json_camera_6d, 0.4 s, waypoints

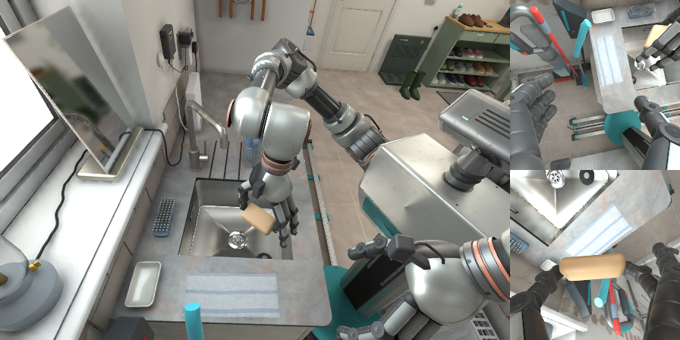R 14 106 583, -18 77 61, 79 48 -38, 74, tips 0 -49 145, 23 78 145, 0 43 147, -23 78 145. L 150 176 364, -57 47 67, 25 -68 69, 103, tips 0 62 145, 23 -59 147, 0 -59 147, -23 -59 147. Base. Camera 780, 7 -70 -71
{"right": {"position": [0.014, 0.106, 0.583], "rotation": [0.587, -0.414, 0.696, 0.790, 0.481, -0.380], "gripper": 0.074, "thumb": [0.000, -0.049, 0.145], "index": [0.023, 0.078, 0.145], "middle": [0.000, 0.043, 0.147], "ring": [-0.023, 0.078, 0.145]}, "left": {"position": [0.150, 0.176, 0.364], "rotation": [-0.782, -0.560, -0.275, 0.246, -0.682, 0.688], "gripper": 0.103, "thumb": [0.000, 0.062, 0.145], "index": [0.023, -0.059, 0.147], "middle": [0.000, -0.059, 0.147], "ring": [-0.023, -0.059, 0.147]}, "base": [0.000, 0.000, 0.000]}

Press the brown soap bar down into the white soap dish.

{"right": {"position": [0.013, 0.105, 0.583], "rotation": [0.587, -0.413, 0.696, 0.790, 0.480, -0.381], "gripper": 0.060, "thumb": [0.000, -0.034, 0.144], "index": [0.023, 0.078, 0.145], "middle": [0.000, 0.021, 0.143], "ring": [-0.023, 0.078, 0.145]}, "left": {"position": [0.150, 0.176, 0.364], "rotation": [-0.782, -0.560, -0.275, 0.246, -0.682, 0.689], "gripper": 0.104, "thumb": [0.000, 0.061, 0.145], "index": [0.023, -0.060, 0.147], "middle": [0.000, -0.060, 0.147], "ring": [-0.023, -0.060, 0.147]}, "base": [0.000, 0.000, 0.000]}
